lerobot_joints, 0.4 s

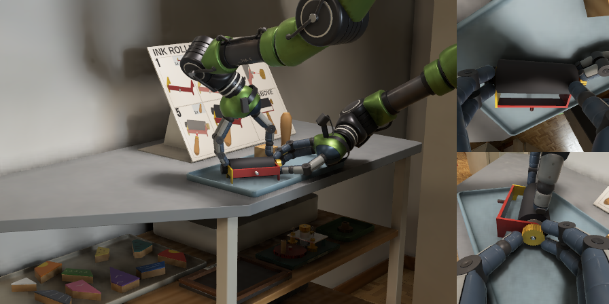R joints -11 10 48 73 -74 -29, 509 58 29, 56 77 -29, 83 -51 25, 20, tips 0 -20 146, 12 18 147, -12 16 147. L joints -2 28 51 40 -105 59, 558 123 58, -8 -11 -99, -55 -82 13, 86, tips 0 52 146, 12 -51 147, -12 -51 146. Torso joints 748. Base. Camera -484 1368 473, 64 -73 -25, -75 -66 1
{"right_j1.pos": -11.0, "right_j2.pos": 9.6, "right_j3.pos": 48.0, "right_j4.pos": 72.9, "right_j5.pos": -74.3, "right_j6.pos": -29.2, "right_grip.pos": 16, "right_thumb_x.pos": 0.0, "right_thumb_y.pos": -20.1, "right_thumb_z.pos": 145.8, "right_index_x.pos": 11.5, "right_index_y.pos": 18.1, "right_index_z.pos": 146.9, "right_middle_x.pos": -11.5, "right_middle_y.pos": 16.3, "right_middle_z.pos": 147.0, "left_j1.pos": -1.5, "left_j2.pos": 27.6, "left_j3.pos": 50.9, "left_j4.pos": 40.3, "left_j5.pos": -104.8, "left_j6.pos": 58.9, "left_grip.pos": 68, "left_thumb_x.pos": 0.0, "left_thumb_y.pos": 51.5, "left_thumb_z.pos": 146.0, "left_index_x.pos": 11.5, "left_index_y.pos": -51.0, "left_index_z.pos": 146.6, "left_middle_x.pos": -11.5, "left_middle_y.pos": -51.5, "left_middle_z.pos": 146.4, "t1.pos": 747.8, "forward.pos": 0.0, "left.pos": 0.0, "turn_left.pos": 0.0}

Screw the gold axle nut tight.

{"right_j1.pos": -11.1, "right_j2.pos": 10.0, "right_j3.pos": 47.6, "right_j4.pos": 72.9, "right_j5.pos": -74.3, "right_j6.pos": -29.1, "right_grip.pos": 1, "right_thumb_x.pos": 0.0, "right_thumb_y.pos": 1.2, "right_thumb_z.pos": 135.9, "right_index_x.pos": 11.5, "right_index_y.pos": 3.0, "right_index_z.pos": 140.7, "right_middle_x.pos": -11.5, "right_middle_y.pos": 2.1, "right_middle_z.pos": 141.0, "left_j1.pos": -0.9, "left_j2.pos": 29.4, "left_j3.pos": 45.4, "left_j4.pos": 41.2, "left_j5.pos": -103.9, "left_j6.pos": 56.0, "left_grip.pos": 70, "left_thumb_x.pos": 0.0, "left_thumb_y.pos": 51.8, "left_thumb_z.pos": 146.0, "left_index_x.pos": 11.5, "left_index_y.pos": -56.5, "left_index_z.pos": 146.6, "left_middle_x.pos": -11.5, "left_middle_y.pos": -50.5, "left_middle_z.pos": 147.4, "t1.pos": 746.9, "forward.pos": 0.1, "left.pos": 0.1, "turn_left.pos": 0.0}
